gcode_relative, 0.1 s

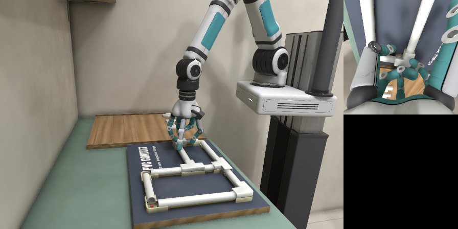R 424 228 58, 2 0 -100, 88 -48 1, 45, tips 0 -31 147, 111 -36 130, 18 24 146, -18 25 146, 20 6 93. Base. Camera 468 1035 387, 1 -96 -28, -100 -2 3

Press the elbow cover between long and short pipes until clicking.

G91 G1 X0.3 Y-0.7 Z-0.8 A0.0 B0.0 C0.0 S45.5
